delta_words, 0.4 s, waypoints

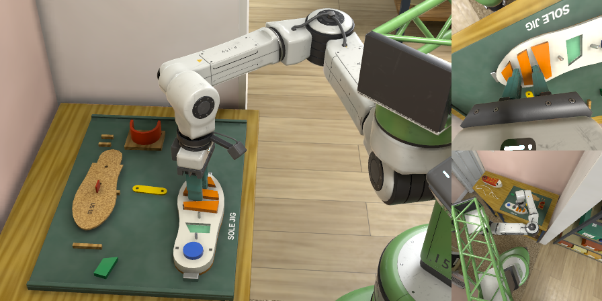R -63 891 945, 0 100 0, -25 0 -97, 26. Base. Camera 939, 0 64 77, 100 1 0

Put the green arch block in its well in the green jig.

R left 14 up 30 near 16 cw 8 open 18 B500500500
